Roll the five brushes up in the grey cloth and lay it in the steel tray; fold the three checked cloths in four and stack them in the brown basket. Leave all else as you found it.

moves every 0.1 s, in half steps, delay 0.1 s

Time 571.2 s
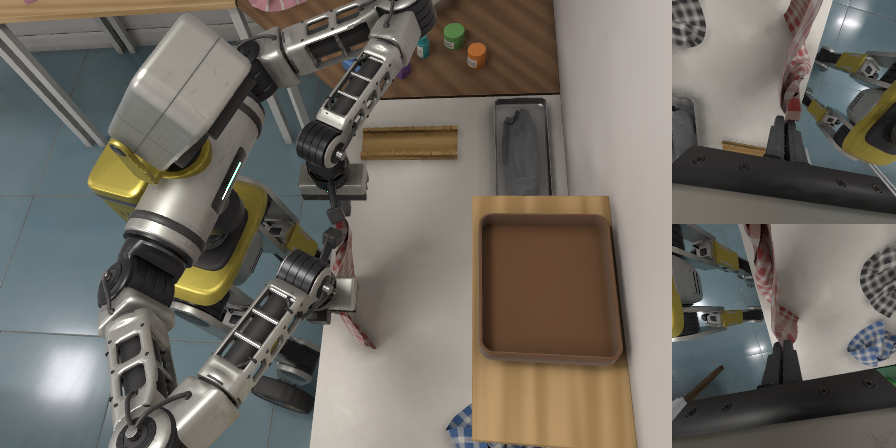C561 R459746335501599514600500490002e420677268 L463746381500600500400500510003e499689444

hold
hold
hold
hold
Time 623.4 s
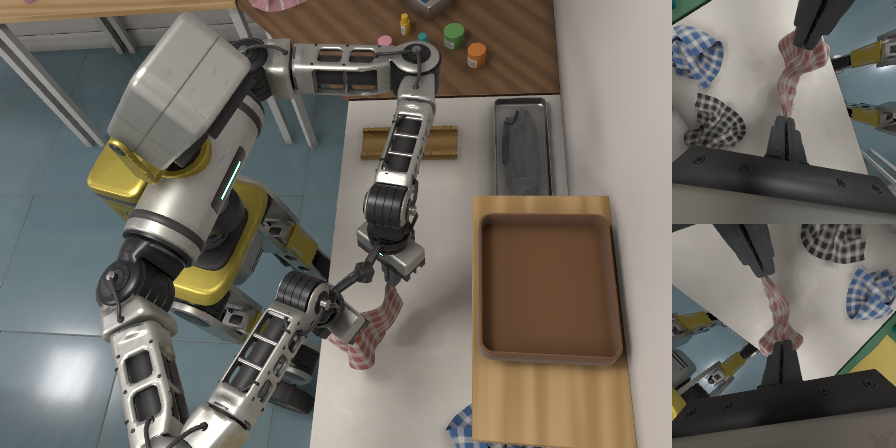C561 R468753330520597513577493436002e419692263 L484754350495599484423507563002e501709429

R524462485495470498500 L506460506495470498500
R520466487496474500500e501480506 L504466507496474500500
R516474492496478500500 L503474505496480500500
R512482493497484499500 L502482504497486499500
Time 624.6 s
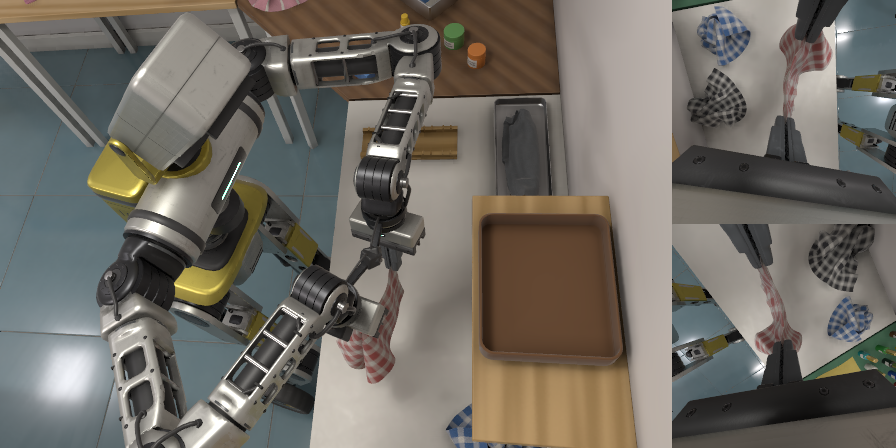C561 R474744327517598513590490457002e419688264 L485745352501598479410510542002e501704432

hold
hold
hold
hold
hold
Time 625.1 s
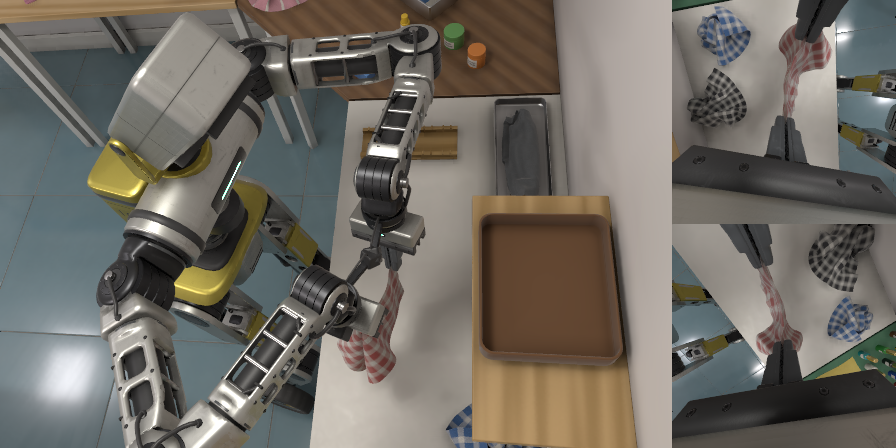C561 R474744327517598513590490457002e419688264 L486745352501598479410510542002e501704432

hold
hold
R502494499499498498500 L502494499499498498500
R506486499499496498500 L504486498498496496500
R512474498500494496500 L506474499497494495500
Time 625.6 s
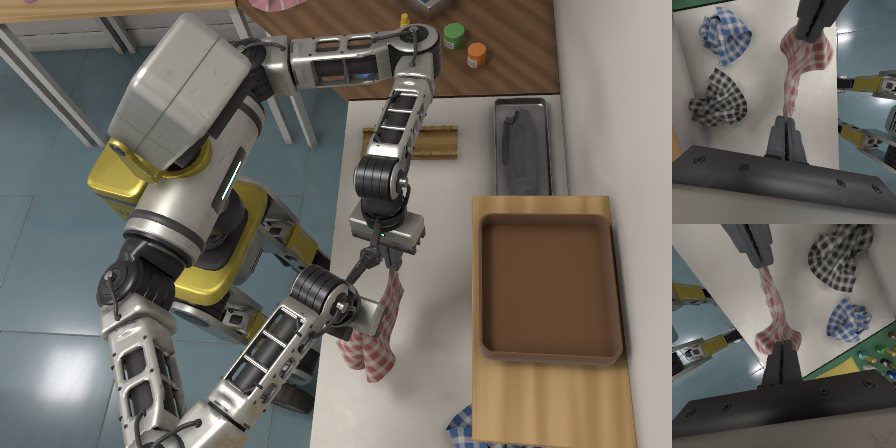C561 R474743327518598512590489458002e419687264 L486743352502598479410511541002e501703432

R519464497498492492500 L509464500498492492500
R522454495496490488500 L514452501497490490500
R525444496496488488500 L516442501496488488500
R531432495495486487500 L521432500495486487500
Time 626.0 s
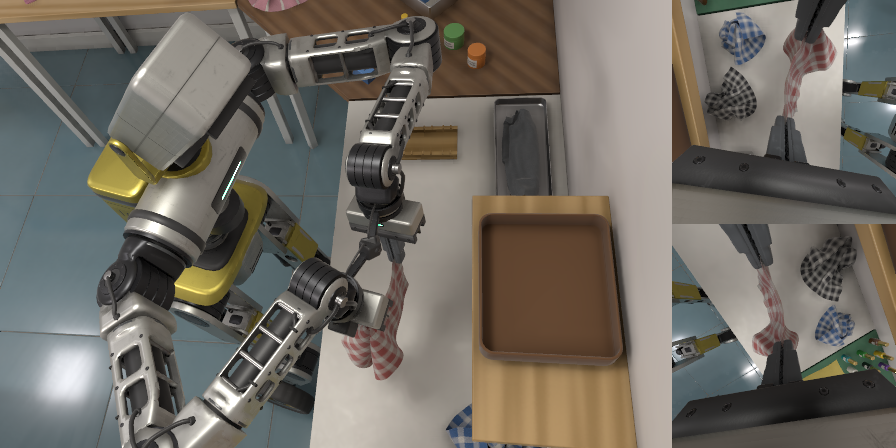C561 R478734326523597512592483464002e419685264 L488735352509597477408517536002e501699432

R536428495494484485500 L522426500494486485500
R538428496495484482500e500474509 L524424499493486483500
R542428494495486482500e504474512 L529426498495486482500
R546430494495488482500e509478513 L534430500495486482500
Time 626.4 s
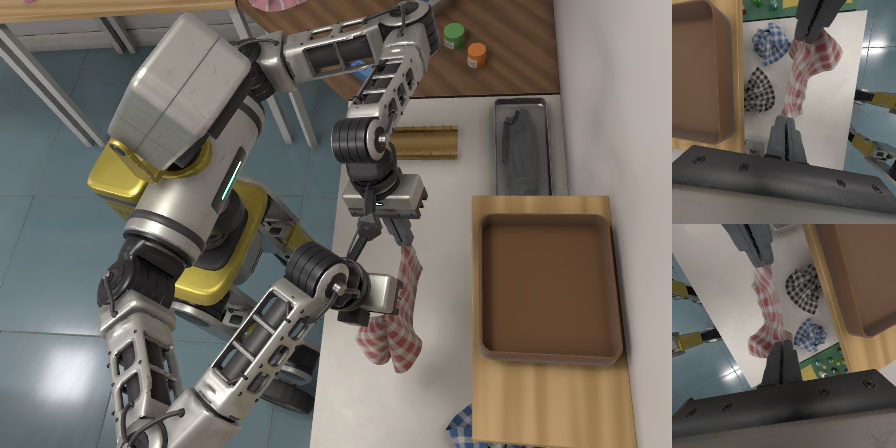C561 R487717325534593512592469476002e420679267 L494717352525593475408531524002e499688432

R552434495494488480500e512480514 L540432499494488480500
R556438495496488480500e512484514 L546436496496490480500
R558438494498490479500 L550438496496490480500
R562442492497492477500 L554442496495492478500
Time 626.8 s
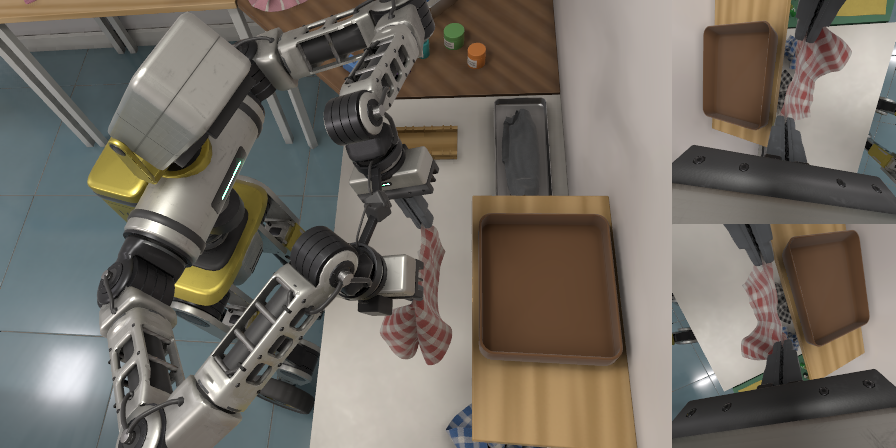C561 R499703324546588513588456485002e423675270 L504702351540588474412545515002e497680431

R565444495495494478500 L559444496497492477500
R568450496495494478500 L561452495497494477500
R570458495498496479500 L565458495498494479500e492480502
R573468493498496479500 L570466495496496480500e494486501
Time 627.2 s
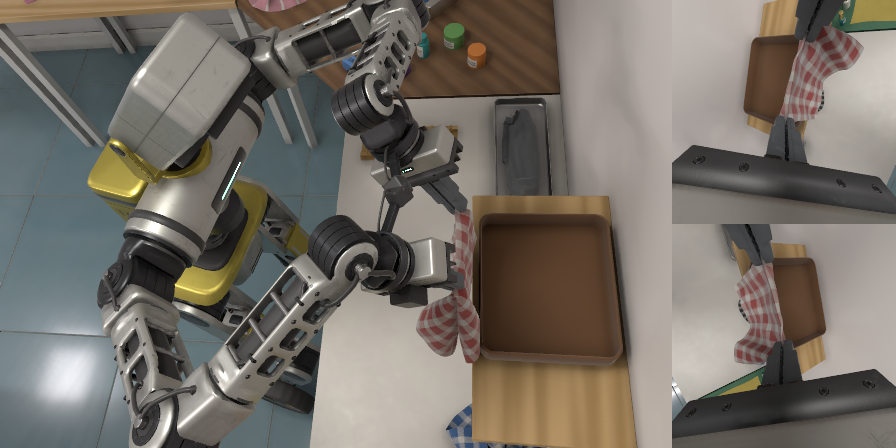C561 R512693323558581513582443491002e427674273 L515693350554580474419557510002e496676430

R575476492498496479500 L571474494496496480500e497494499
R577486491499498480500 L575486492497498481500
R577494491498500483500e530502523 L574492490498500483500
R571502494499500485500 L571502492499500485500
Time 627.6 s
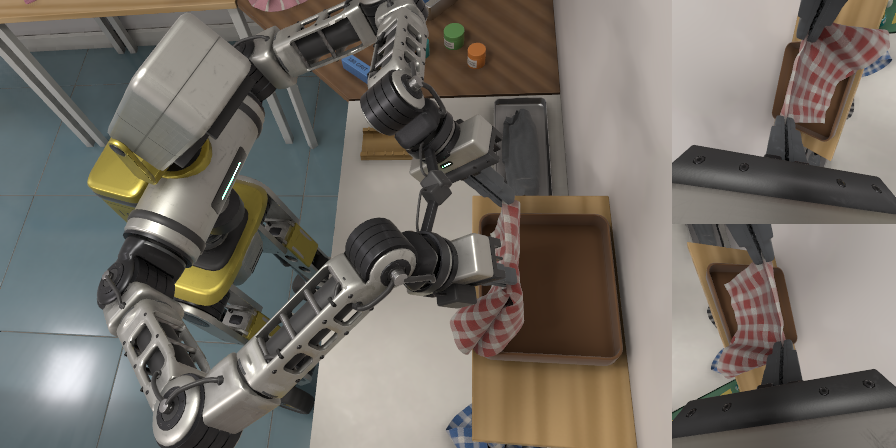C561 R529688321568572513573432493002e433675278 L531688349565572474427568507002e495674430

R564504493498500488500 L564506493498500488500
R555510493499500489500 L555510493499500489500
R549512494500500491500 L547512495500500491500
R541514496499502494500 L541514496499500494500
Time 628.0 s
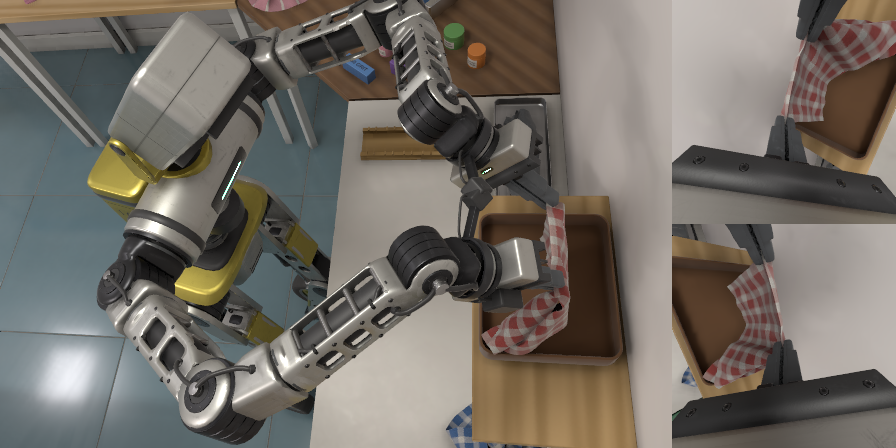C561 R542690320574566512567426494002e440677282 L545689347571566474433574507002e496677429

R535516497500502496500 L535516497498500496500
R529518498500500496500 L529518498
R525516496 L526514498501500497500
R520512496 L520512496500500496500
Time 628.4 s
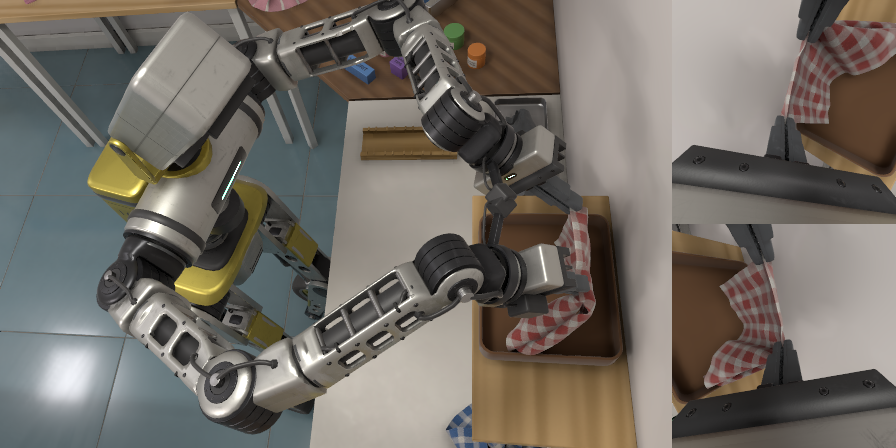C561 R549693319576564512565424494002e444680286 L552693347572564474435576506002e497680428

R515510499499500498500 L515510499
R512506501 L512506501
R506502499 L506502499
L502502499
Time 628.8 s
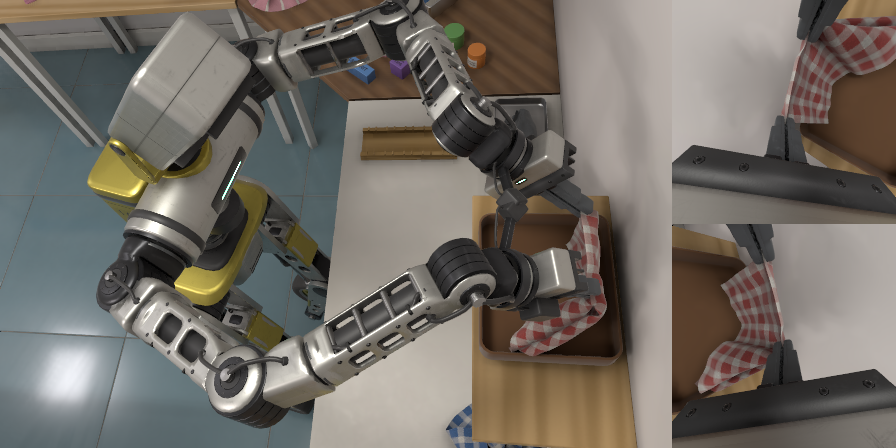C561 R553695319576563512564424494002e446681288 L555695347573563474436577506002e498682428

R500500500
hold
hold
hold
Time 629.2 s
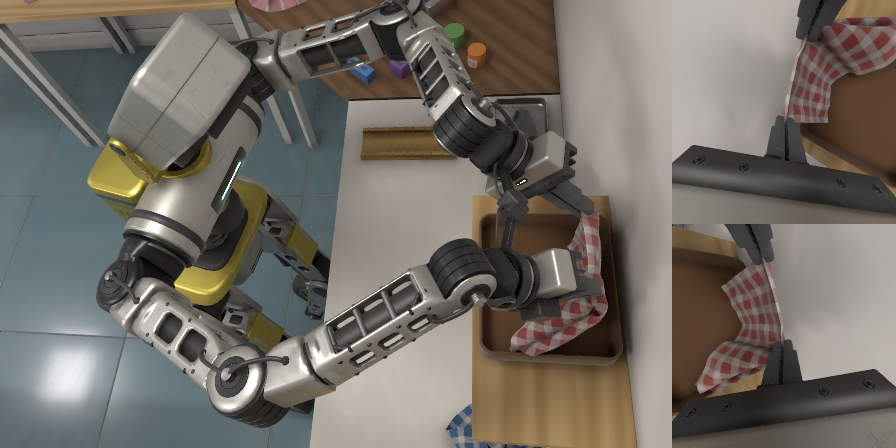C561 R553695319576563512564424494002e446681288 L555695346573563474436577506002e498682427

R504500503 L503498501
R505498504 L505496504
R506494508500502500500 L506496508501500502500
R508492511498502501500 L509494513501498502500
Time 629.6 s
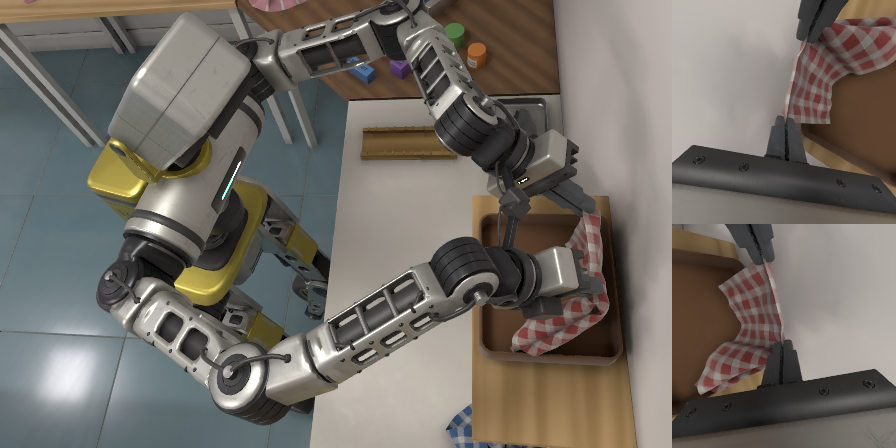C561 R554695320576563511564424493002e447681289 L556694347573563474436576506002e498682428

R511490517498502501500 L510490515501498502500
R514490518499502503500 L513490516504498503500
R513490516497502504500 L513492516504498503500
R509492513 L511494512501498502500
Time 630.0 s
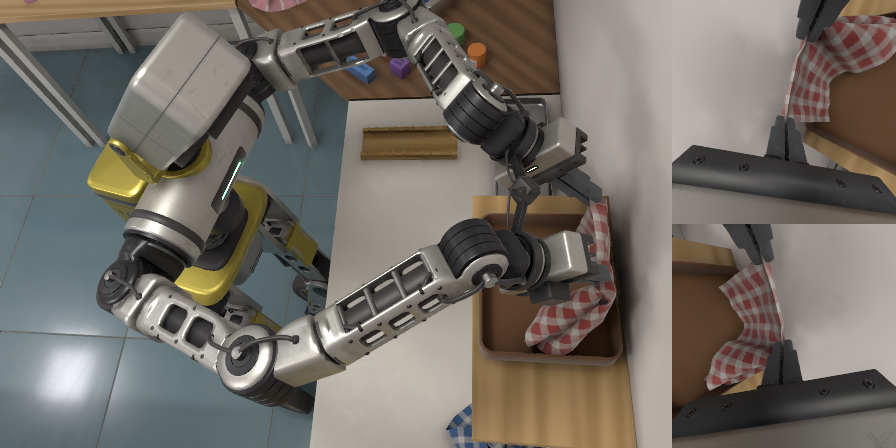C561 R556693323575565510566425494002e450679295 L559692351572565476434575507002e497681428

R507494510498502501500 L508494511501498502500
R506496506 L506496506
hold
hold
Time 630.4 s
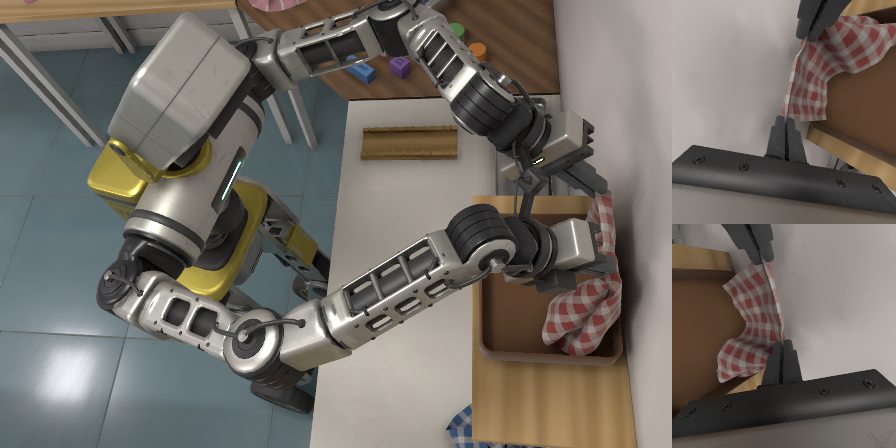C561 R558692325575566508566426494002e452679298 L560692352571566477433574506002e497681428

hold
hold
hold
hold
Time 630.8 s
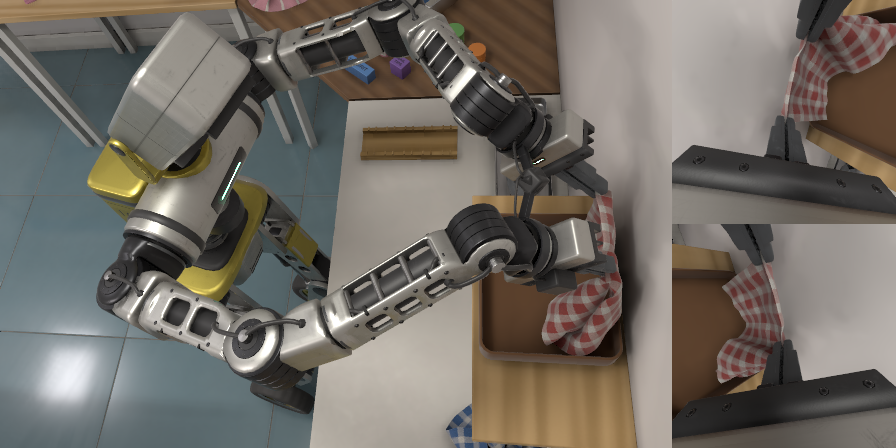C561 R557692325575566508566425494002e452679298 L560692352571566477433574506002e497681428

hold
hold
hold
hold
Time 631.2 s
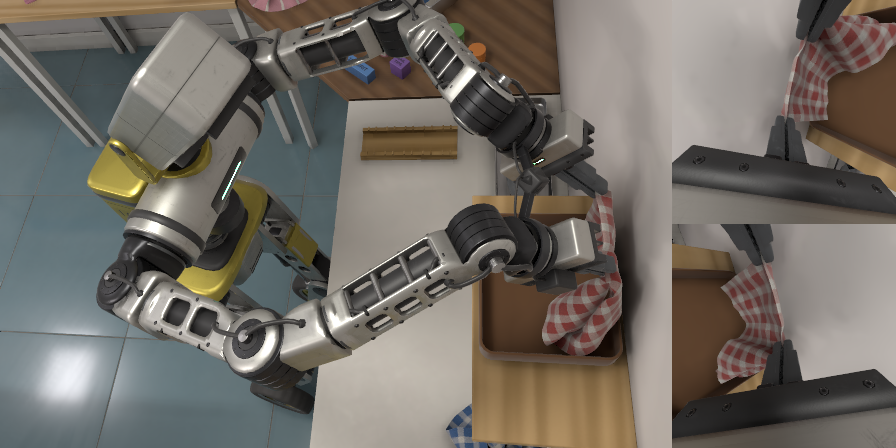C561 R557692325575566508566425494002e452679298 L560692352571566477433574506002e497681428

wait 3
R494498501501500502500 L494498501
R487496500 L487496500501500502500
R475490500500500504500e486484487 L475492500501500506500e494484501
R465488498500500509500 L464488496500500509500
R455484497501500511500 L456484498501500511500
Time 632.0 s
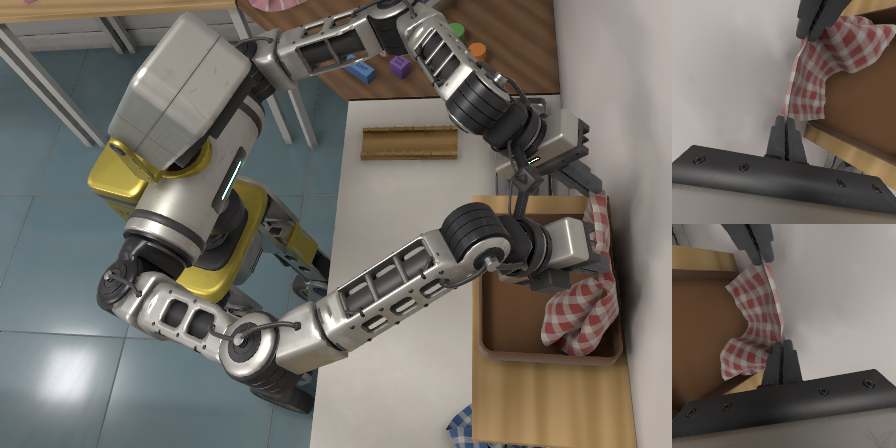C561 R555691325573567509568427493002e450677296 L557691352570568477432573507002e497679428

R452484498502500512500 L450484499502500512500
R449486498503500514500 L447488498502500512500
R447492498501500515500 L447492498501500515500
R446496501501500515500 L447496498501498515500
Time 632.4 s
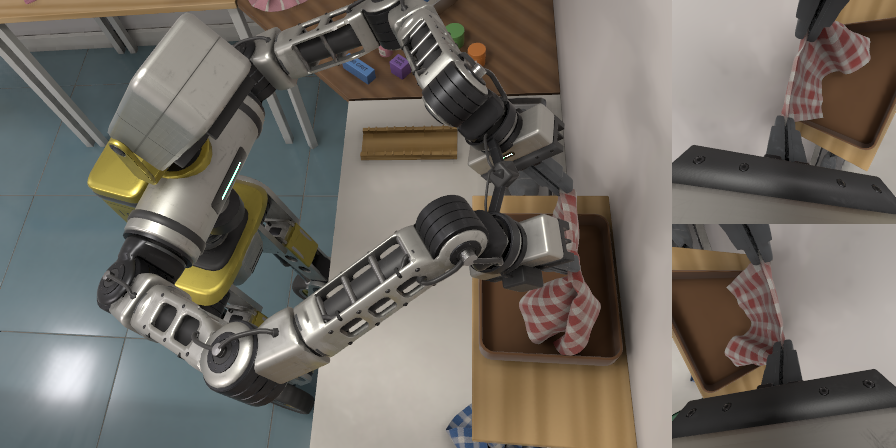C561 R544688324567574509574433492002e446674292 L547688352564574478426567507002e495676428

R446502501502500517500 L445500499501500515500
R446508501502498517500e480488483 L445508499502500517500
R449510502502498517500 L449512502502500517500
R457516500501500515500 L457516500501500515500
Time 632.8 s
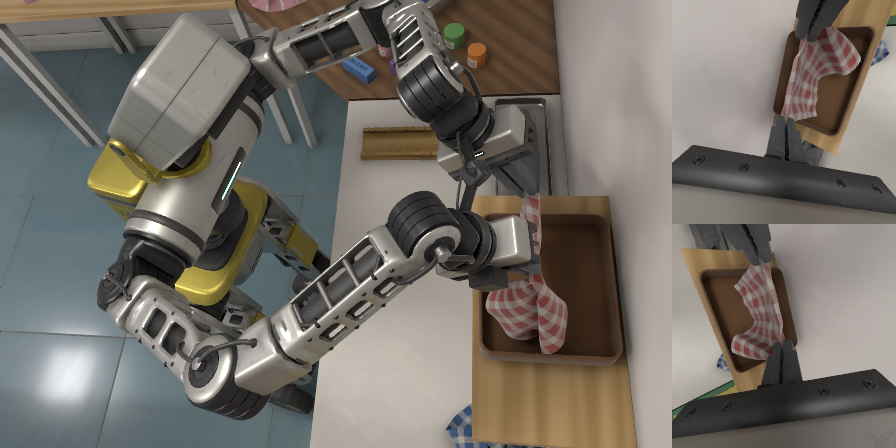C561 R532688324558581510581442492002e441672288 L535688352555581479419557508002e495675428

R469520501500500513500 L470520500502500512500
R484524499501500511500 L487524500501500511500
R497528499501500506500 L497528499500500509500
R509530500500500504500 L508530498
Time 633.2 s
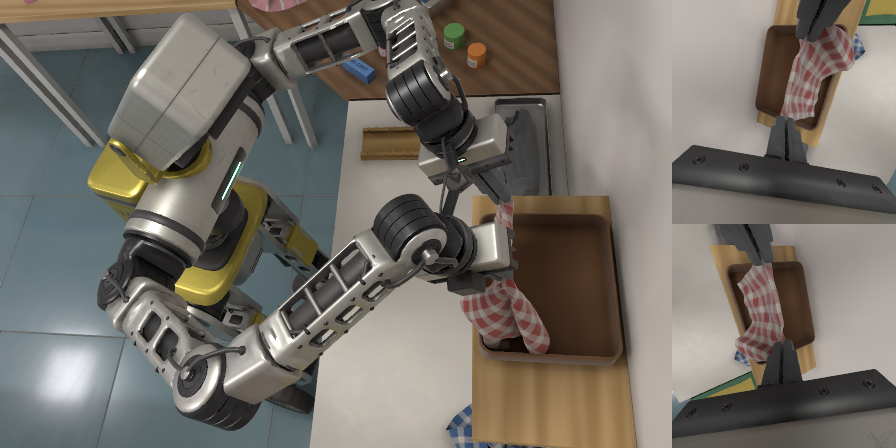C561 R525693324550586511587451491002e440673285 L528693352547586480413549508002e496677428

R518530500500500504500 L517530498501500502500e505510504
R524530499 L524530499501500502500
R528530497 L529530498
R532530497 L532530497
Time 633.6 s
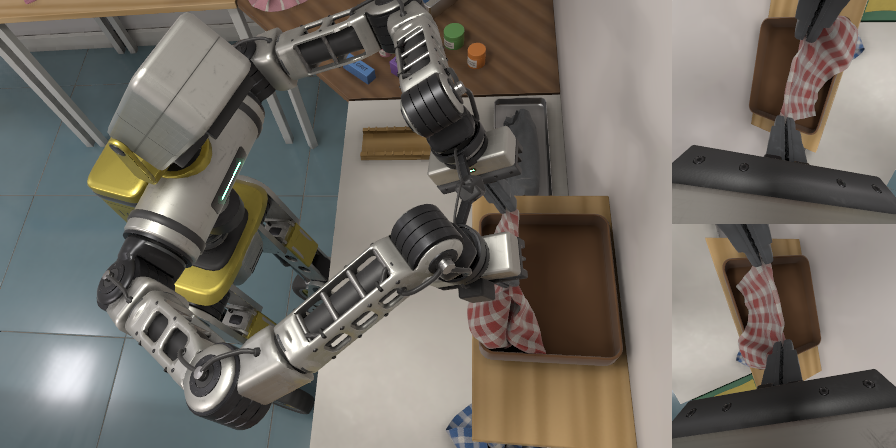C561 R529698324548587511588453491002e442675286 L531699351545587480412547508002e497679428

R532530497 L533528498
R532530497 L533530498
R530530498 L532530497
R530530498 L529532496
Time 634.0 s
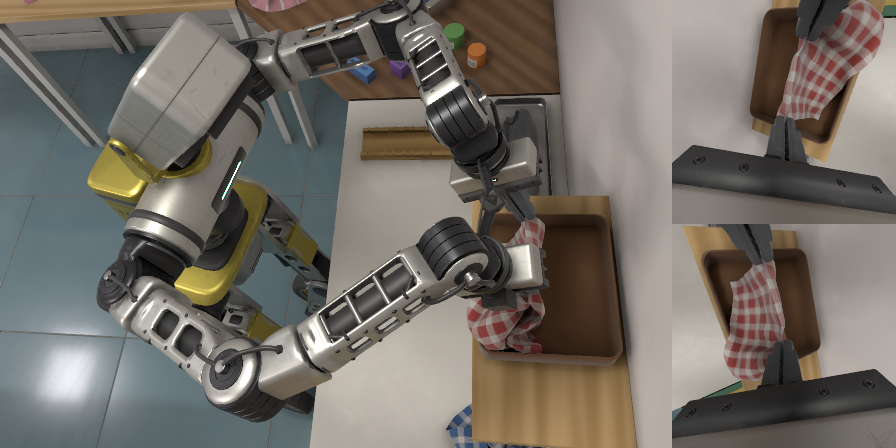C561 R536705323548587511588453491002e446679289 L538705351545587480412547508002e498683427

R530532498 L528530497
R528528497 L526528498
R523524497 L523524497
R514516497 L515518499
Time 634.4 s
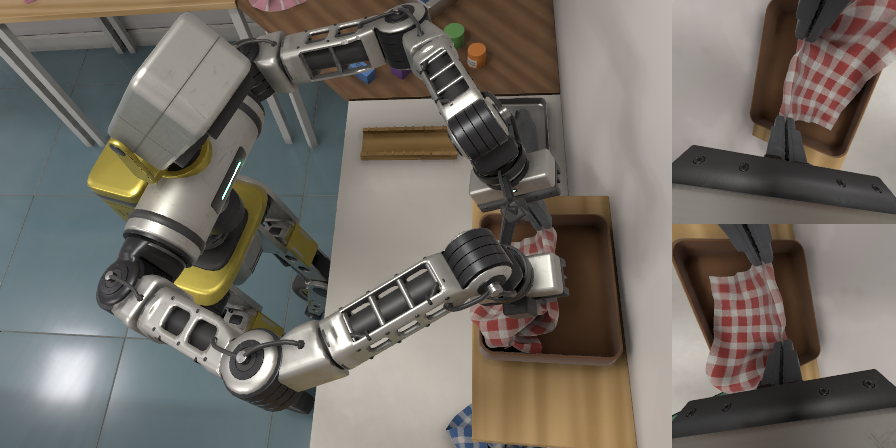C561 R542712323548587512588453491002e450682293 L545712350545587480412547508002e499687426

R509510500 L509510500
R504506500 L504504500
hold
hold
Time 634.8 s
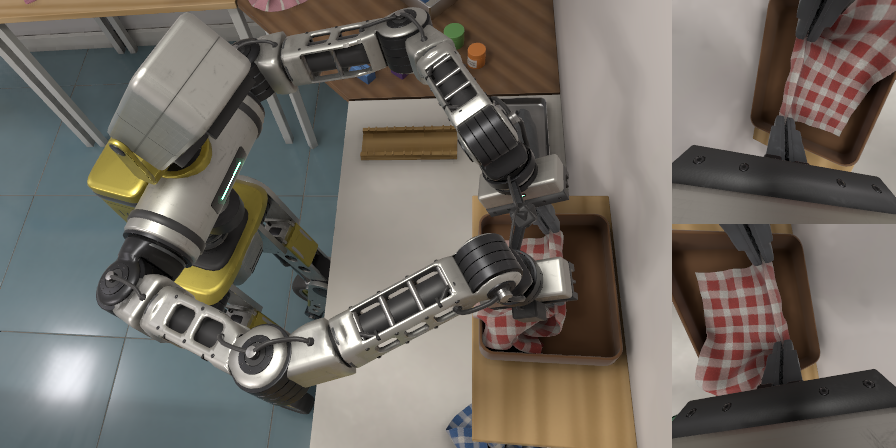C561 R545714323548587511588453491002e452684295 L547714350545587480412547508002e499688426

hold
R498494501 L496494502
R494486501 L495488503
R488476504499500503500e496480505 L490476503499500503500
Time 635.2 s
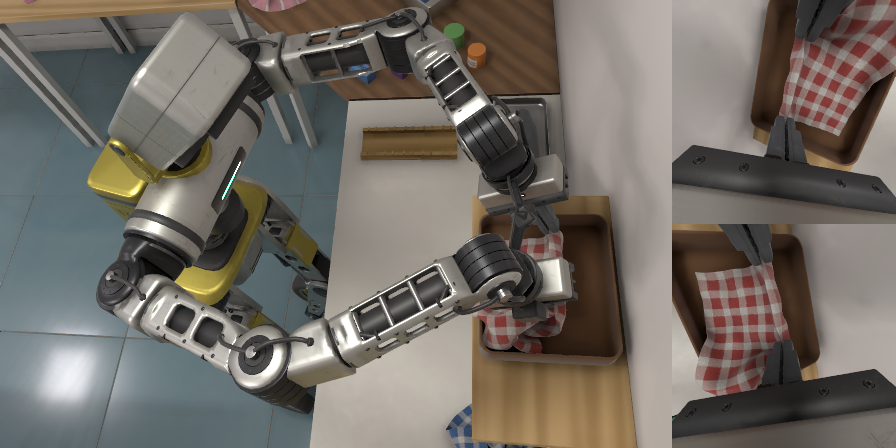C561 R544714323548587511588453491002e452684295 L547714350545587480412547508002e499688426

R484468504 L486468503
R482460505499500503500 L480460506501500502500
R478456505502500504500 L478456505500500504500
R476454506500500504500 L476454506
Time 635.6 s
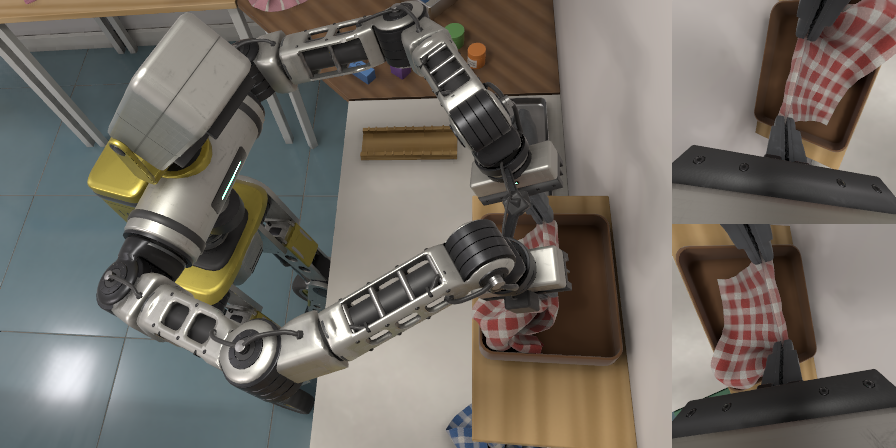C561 R541706323546588511589454492002e450680295 L543706351544588480411546508002e498685426

R476456506500500504500 L474456507500500504500e491470500
R472456508501500506500 L472458506501500506500
R467458506502500508500 L470460507502500508500
R464462505500500509500 L467460506502500508500
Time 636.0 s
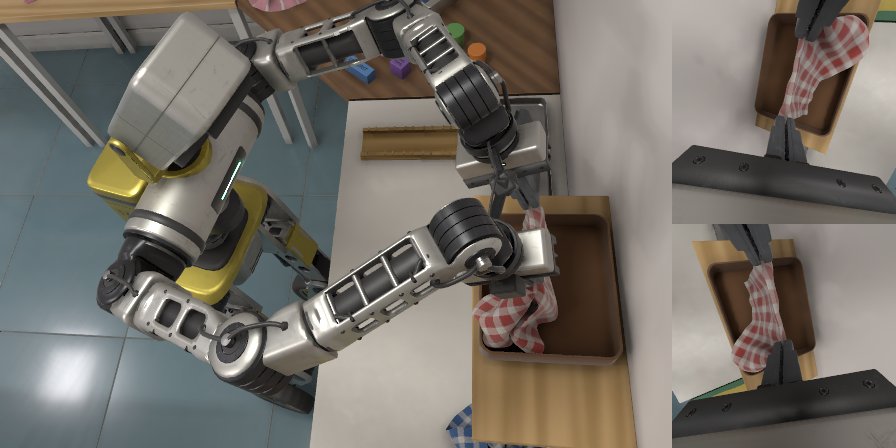C561 R535696325543590512590458491002e448675296 L537697352540590480410542509002e496679426

R464464505500500509500 L464462505500500509500
R463464506500500509500 L462464504500500509500
R460466505500500509500e485476501 L460468505500500509500
R457476505501500511500e485478497 L457476505501500511500
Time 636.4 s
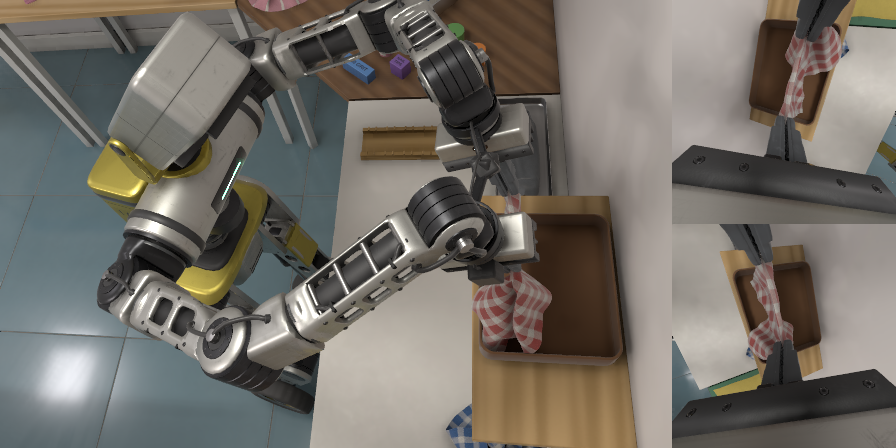C561 R527688326537592512593464491002e446670296 L529689354534592481407536509002e494674425

R454484506502500512500 L454484506502500512500e491478505
R449492506502500517500 L451492506501500515500e489476510
R446500506502500517500 L447500507502500517500e490480512
R451506506502500517500 L449508506502500517500e493484513
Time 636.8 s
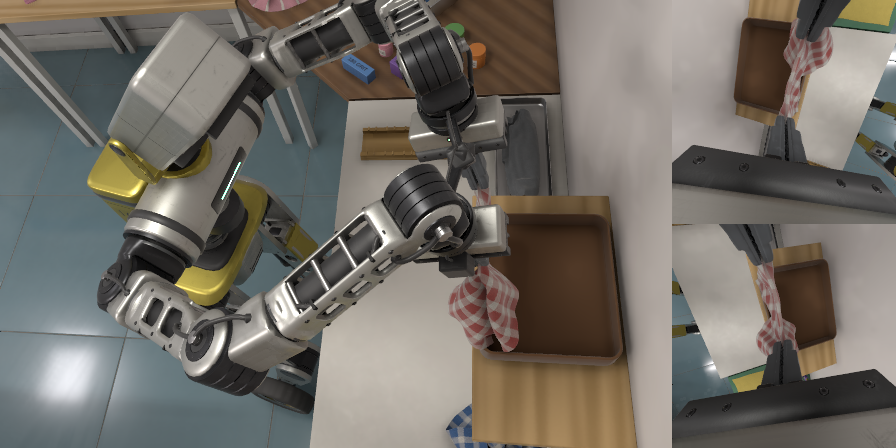C561 R516685327528595513596473491002e443667295 L519686355525595482404527509002e492670426

R457512505501500515500 L456512503501500515500e494486514
R465518503502500512500 L468518503502500512500e495490516
R474526502500500509500 L477524503500500509500
R485530501501500506500 L485528501501500506500
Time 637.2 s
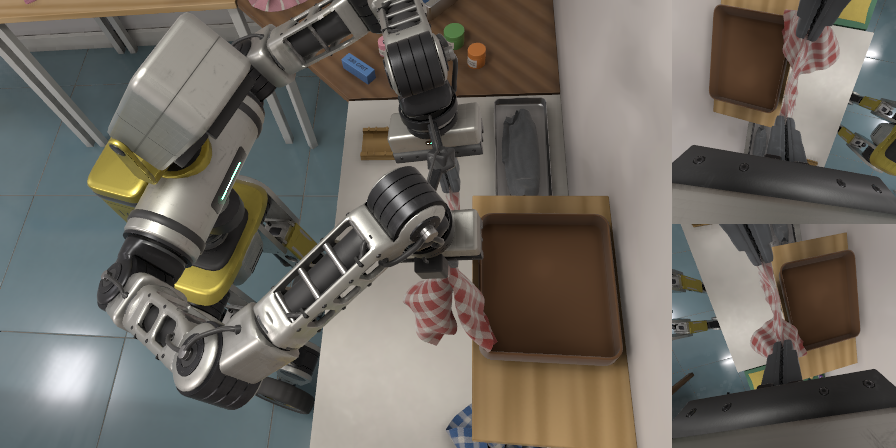C561 R507688328519597514598483490002e440667291 L510689356516597483402518509002e491667429

R492532502500500504500 L489532501500500504500
R494530501500500504500 L494530501500500504500
R494526501 L494526501
R496518500 L496518500
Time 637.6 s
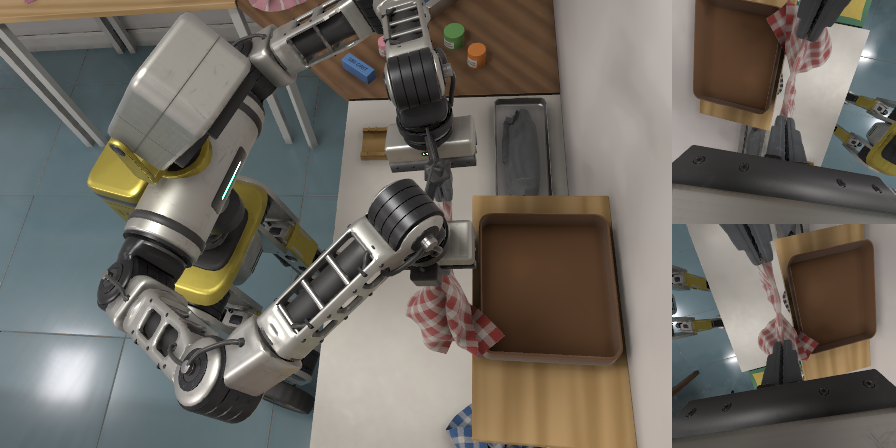C561 R505696329515598514599486490002e440671287 L508696356512598483401514510002e493671431

R497512499 L497512499
hold
hold
hold
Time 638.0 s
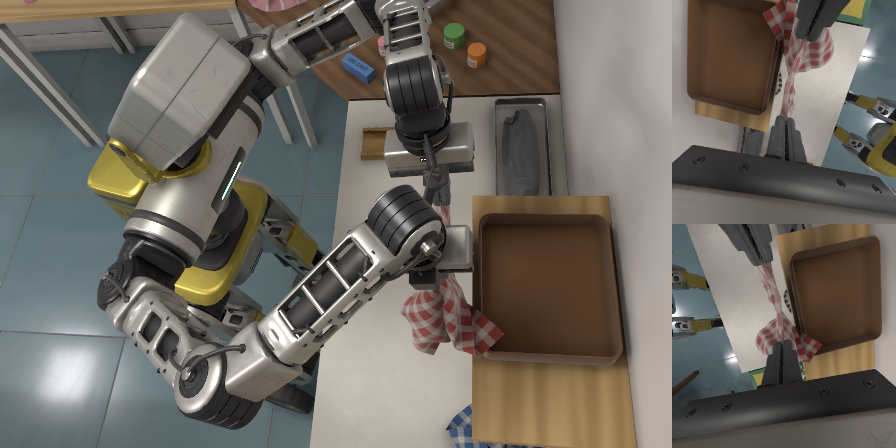C561 R505697328515598514598486490002e440672286 L508697356513598483401514509002e494671431

hold
L500500500
hold
hold
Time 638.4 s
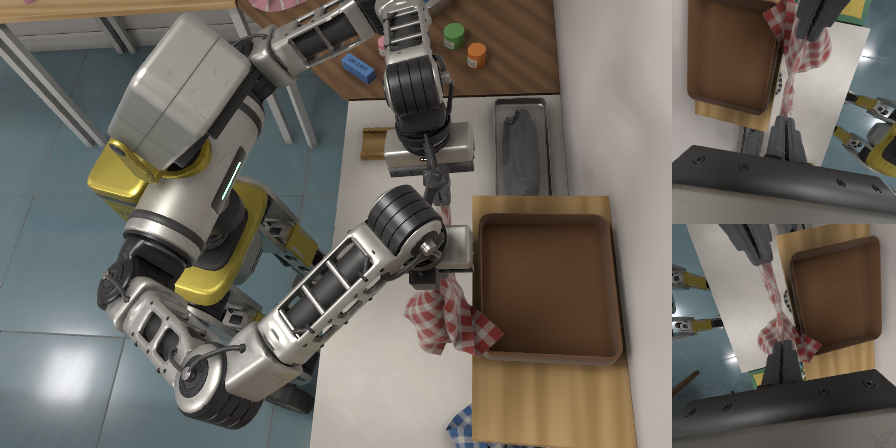C561 R505697328515598514599486490002e440672286 L508697356513598483401514510002e494671431

hold
hold
hold
hold
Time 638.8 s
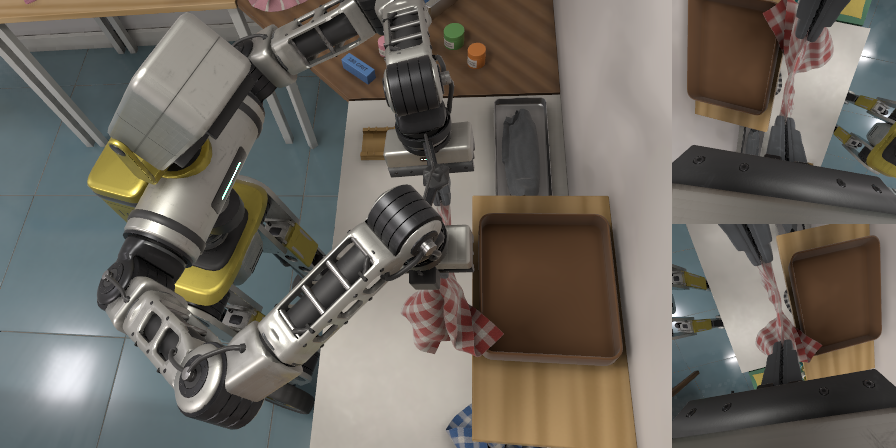C561 R505697328515598514599486490002e440672286 L508697356513598483401514510002e494671432

hold
hold
hold
hold
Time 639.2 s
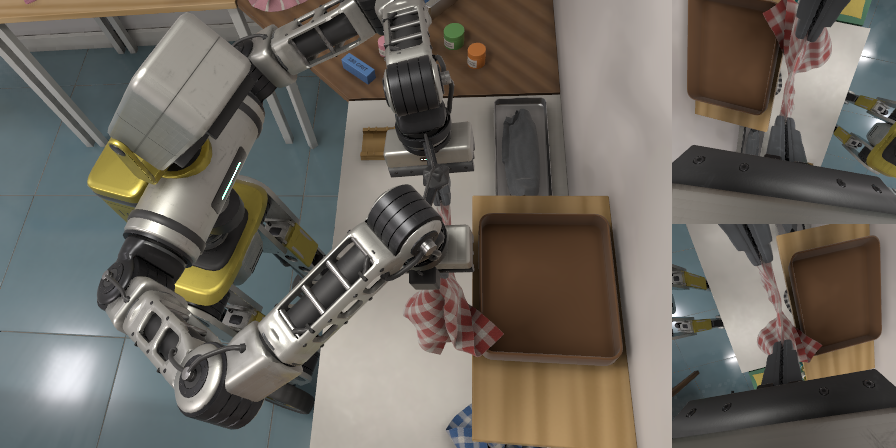C561 R505697328515598514599486490002e440672286 L508697356513598483401514510002e494671432

hold
hold
hold
hold
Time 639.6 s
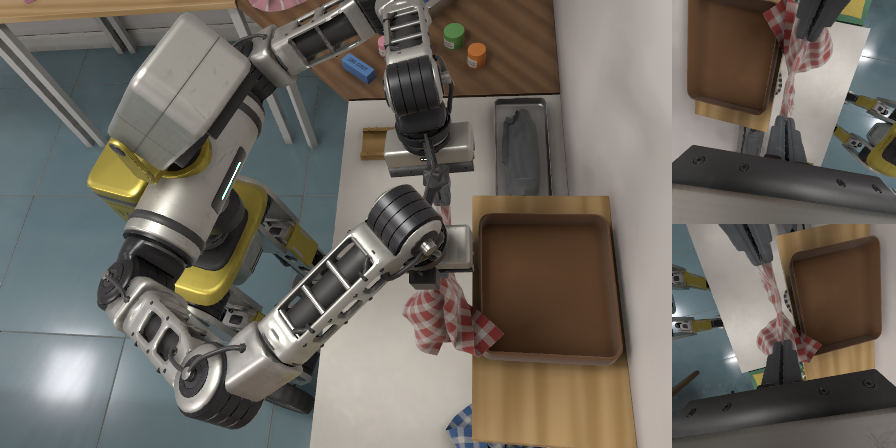C561 R505697328515598514599486490002e440672286 L508697356513598483401514509002e494671432

hold
hold
R496502500501500502500 L494502501499500503500
R487504500500500504500 L488504502500500504500
R476508501501500506500 L477506503501500506500
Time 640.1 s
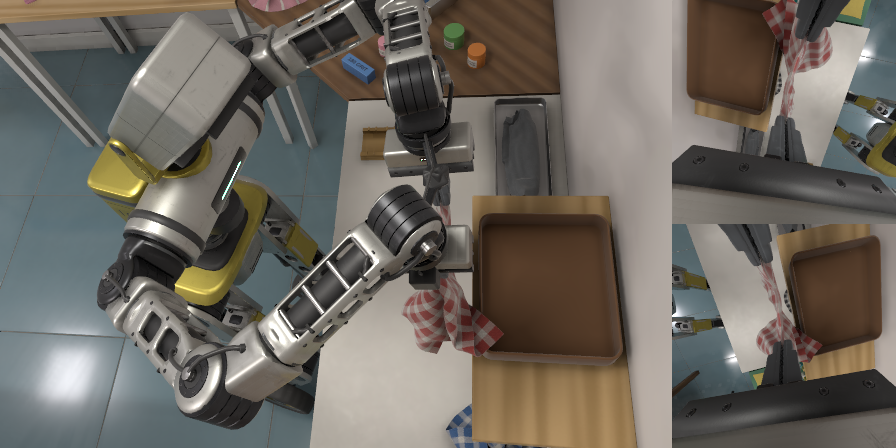C561 R505697328515598514599486490002e440672286 L507698356512598483401514510002e494672432

R466510504502500508500 L465508503502500508500
R457512505501500511500e484500483 L459512504501500511500
R454516504501498511500 L455518505501500511500
R457522505501498511500 L457524505500500509500e503506510
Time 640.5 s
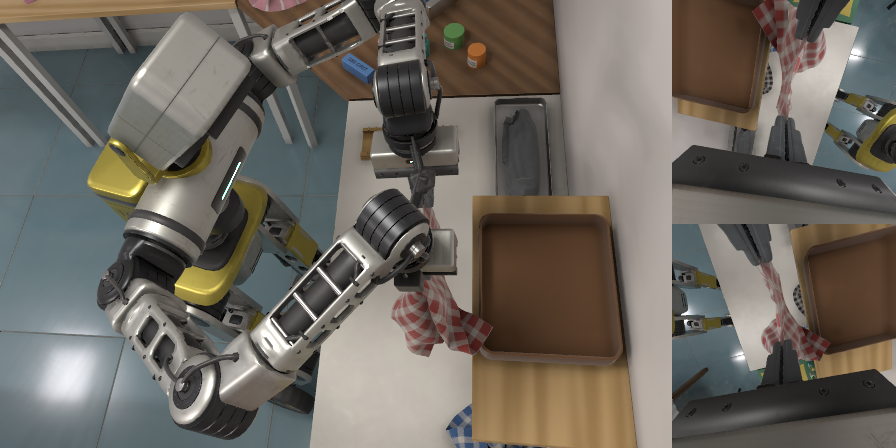C561 R498700329510598515599492490002e437672283 L500699357506598484401508510002e494673433

R463530503500500509500 L462528502500500509500e503506510
R470534502501500506500 L470534502502500508500
R474538502501500506500 L474540502501500506500
R479538502 L479538502
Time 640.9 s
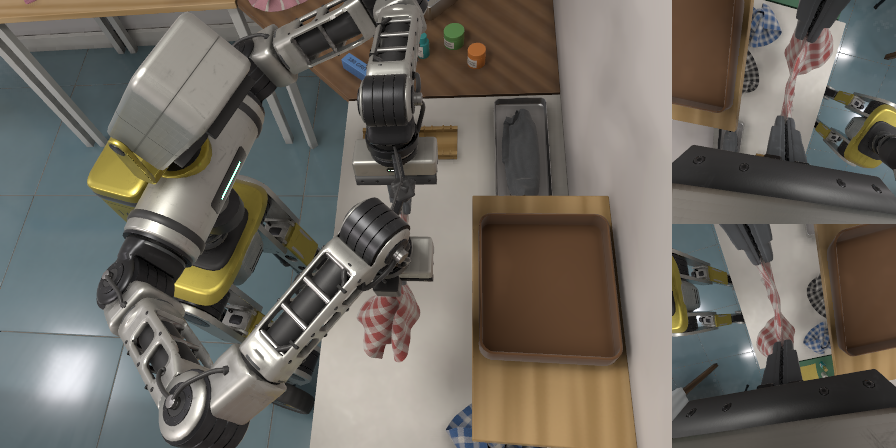C561 R489707330503599515600498491002e434676277 L491707358500599484400502510002e496676435

R483534502500500504500 L483532502499500503500
R488524502 L488524502
R492514502 L492516502501500502500
R496506500
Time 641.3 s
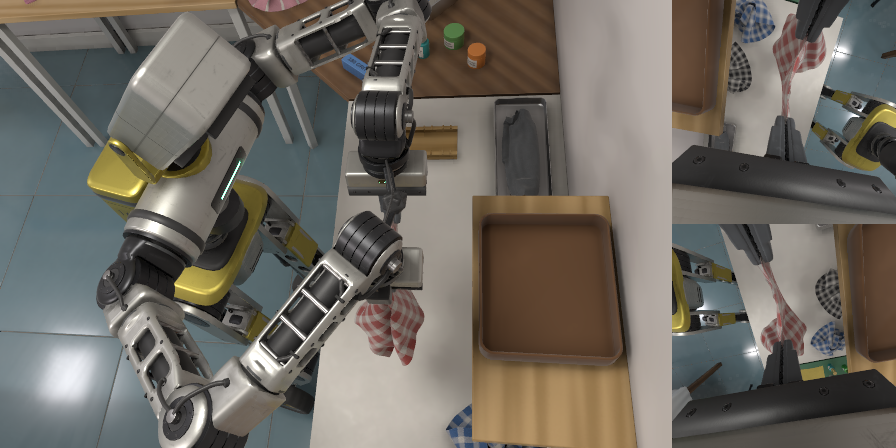C561 R485713330501599515600501491002e433679276 L488713358499599484400500510002e496678436

hold
L500500500
hold
hold
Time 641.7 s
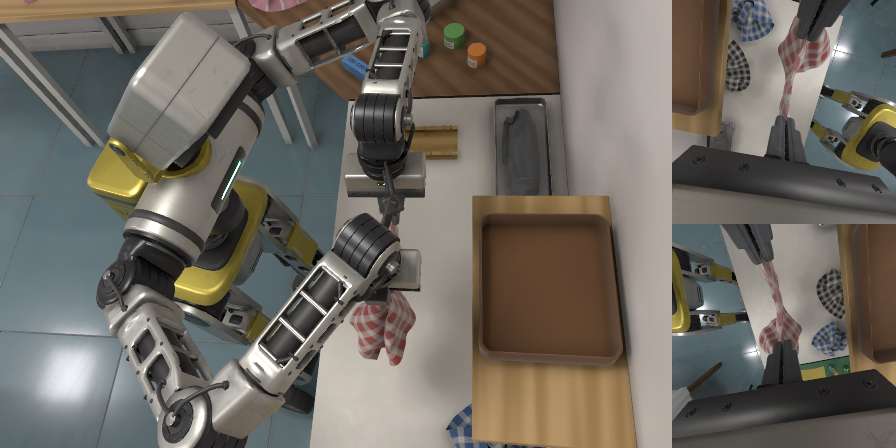C561 R485714330501599515600501491002e433679275 L488714358498599485400500509002e497678436

hold
hold
hold
hold
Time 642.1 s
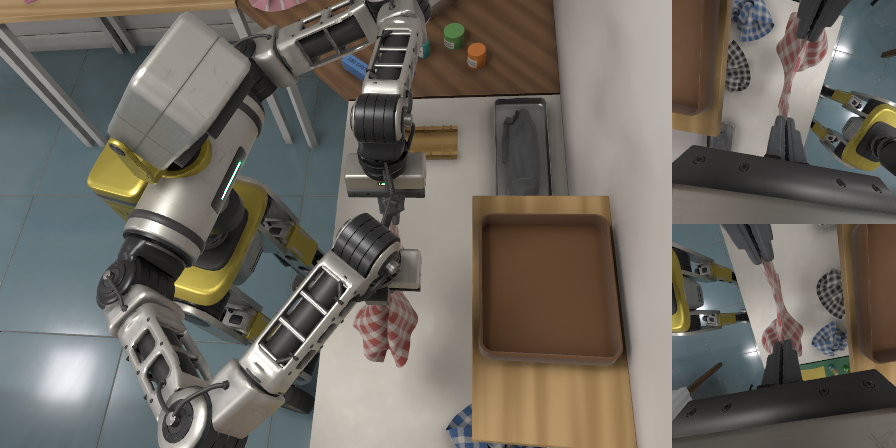C561 R485714330501599515600501491002e433679275 L488714358498599485400500510002e497678436

hold
hold
hold
hold
